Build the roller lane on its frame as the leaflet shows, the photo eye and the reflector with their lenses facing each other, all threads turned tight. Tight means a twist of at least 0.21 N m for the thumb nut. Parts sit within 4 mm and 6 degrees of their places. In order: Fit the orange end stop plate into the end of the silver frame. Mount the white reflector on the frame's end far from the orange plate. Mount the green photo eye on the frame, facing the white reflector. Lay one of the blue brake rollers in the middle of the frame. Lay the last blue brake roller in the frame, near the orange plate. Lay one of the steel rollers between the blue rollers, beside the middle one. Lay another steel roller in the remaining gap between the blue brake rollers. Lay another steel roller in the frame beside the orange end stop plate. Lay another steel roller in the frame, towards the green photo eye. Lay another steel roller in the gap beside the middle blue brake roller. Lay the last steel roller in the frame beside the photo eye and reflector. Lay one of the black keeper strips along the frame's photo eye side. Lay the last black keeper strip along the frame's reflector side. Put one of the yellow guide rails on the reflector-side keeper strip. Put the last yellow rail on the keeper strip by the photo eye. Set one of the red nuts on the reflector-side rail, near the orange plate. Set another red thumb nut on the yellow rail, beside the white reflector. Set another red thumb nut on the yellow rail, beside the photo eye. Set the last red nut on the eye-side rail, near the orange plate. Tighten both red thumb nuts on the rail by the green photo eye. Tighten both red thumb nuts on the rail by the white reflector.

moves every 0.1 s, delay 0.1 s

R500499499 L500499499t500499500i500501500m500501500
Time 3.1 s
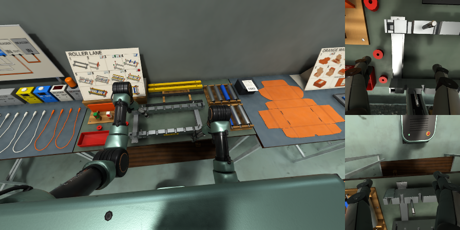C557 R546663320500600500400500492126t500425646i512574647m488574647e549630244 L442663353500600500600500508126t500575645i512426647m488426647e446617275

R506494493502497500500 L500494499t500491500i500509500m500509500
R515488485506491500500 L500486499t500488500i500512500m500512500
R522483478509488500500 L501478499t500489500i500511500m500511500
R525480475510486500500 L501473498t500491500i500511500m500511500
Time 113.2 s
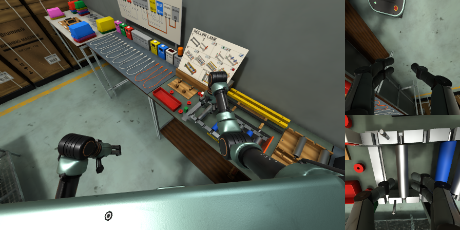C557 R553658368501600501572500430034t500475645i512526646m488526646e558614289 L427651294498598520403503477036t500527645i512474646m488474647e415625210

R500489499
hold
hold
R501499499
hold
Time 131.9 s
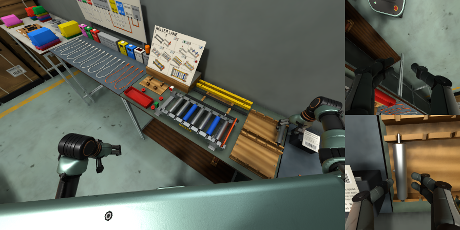C557 R664668333500600500418500558037t500472645i512527646m488527646e621593268 L427651294498598520403503477036t500527645i512474646m488474647e415625210

R501506496
R502514495
R501518496
R500516498
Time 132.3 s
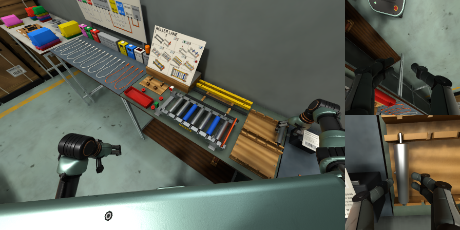C557 R665672332500600500418500558037t500472645i512527646m488527646e620593269 L426651294498598521403503477036t500527645i512474646m488474647e415625210

R499509499
R499502499
hold
hold
hold
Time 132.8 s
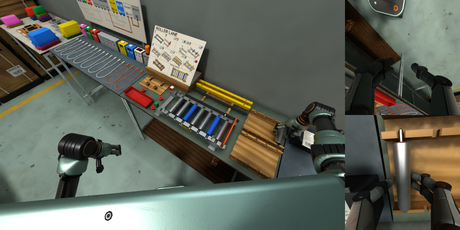C557 R665676331500600500418500558037t500472645i512527646m488527646e618594271 L427651294498598520403503477036t500527645i512474646m488474647e415625210

hold
R498498499
hold
hold
hold
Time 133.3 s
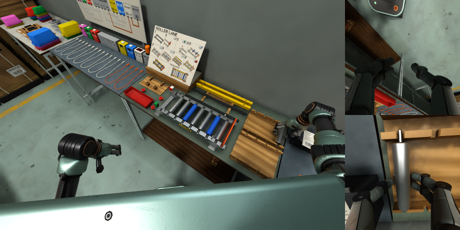C557 R665676332500600500418500558037t500472645i512527646m488527646e618595271 L427651294498598520403503477036t500527645i512474646m488474647e415625210

Rt500504500i500496500m500495500
hold
Ri500496500
Rt500504500i500496500m500501500
Rt500504500i500496500m500501500
Rt500499500i500500501m500499500
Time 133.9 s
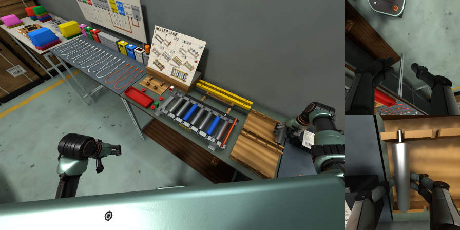C557 R665676331500600500418500558030t500476645i512523646m488523647e618595271 L427651294498598520403503477036t500527645i512474646m488474647e415625210

Rt500512496i500490497m500489497
Rt500524489i500480492m500479492
Rt500533483i500472488m500472489
hold
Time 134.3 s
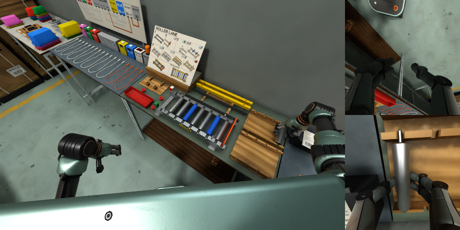C557 R665676331500600500418500558026t500478645i512522646m488522646e618595271 L427651294498598520403503477036t500527645i512474646m488474647e415625210

R499491499m500473489
R499479499
R500467499
R499458499
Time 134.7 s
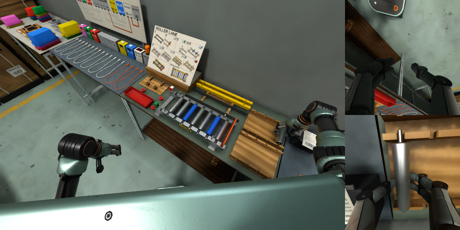C557 R665673331500600500418500558025t500479644i512521646m488521646e619594268 L426651294498598520403503477036t500527645i512474646m488474647e415625210

R498454498
R498454498
R498464499
R499482499
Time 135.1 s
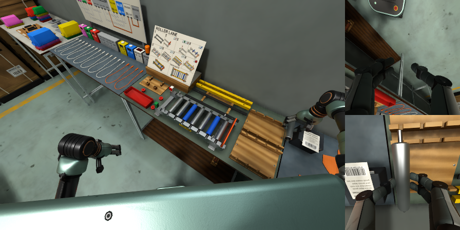C557 R665655331501600500418500558025t500479644i512521646m488521646e627587262 L426651294498598520403503477036t500527645i512474646m488474647e415625210

R499495499
hold
hold
hold
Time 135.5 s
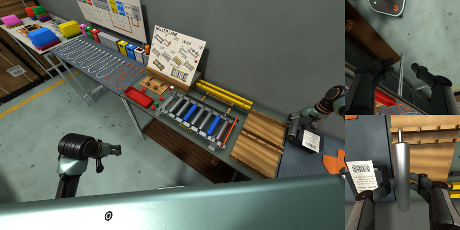C557 R664651332500600500418500558025t500479644i512521646m488521646e628585261 L426651294498598520403503477036t500527645i512474646m488474647e415625210

hold
R499497498
hold
R499498498
hold
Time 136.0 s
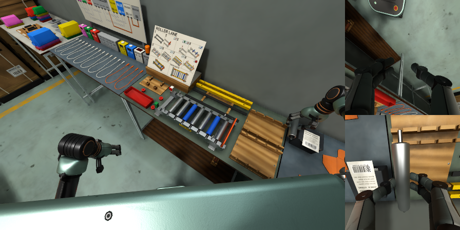C557 R665650331500600500418500558025t500479644i512521646m488521646e628584261 L426651294498598520403503477036t500527645i512474646m488474647e415625210

hold
hold
B500500507
B501500521
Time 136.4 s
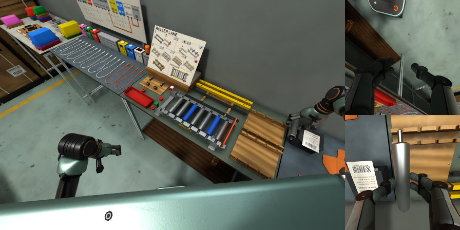C557 R665651331500600500418500558025t500479644i512521646m488521646e628584261 L426651294498598520403503477036t500527645i512474646m488474647e415625210

B502500536
B503500548
B503500559
B503501567
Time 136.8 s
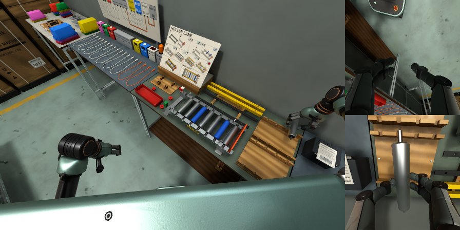C557 R664651331500600500418500558025t500479644i512521646m488521646e628584258 L426651294498598520403503477036t500527645i512474646m488474647e414625212

B504501574
B504501575
B504501573
B503501570
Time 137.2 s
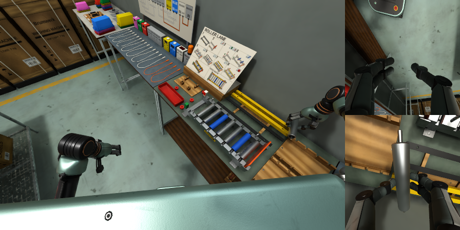C557 R664651331500600500418500558025t500479644i512521646m488521646e629584257 L426651294498598520403503477036t500527645i512474646m488474647e414624212

B503500561
B503500551
Ri500473488 B502500538
B501501524
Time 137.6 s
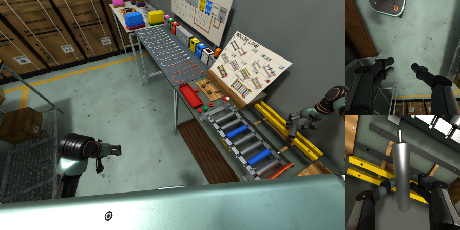C557 R665651331500600500418500558025t500479644i512521646m488521646e629584259 L427651294498598521403503477036t500527645i512474646m488474647e415624211

hold
R499497498501500500500
hold
hold
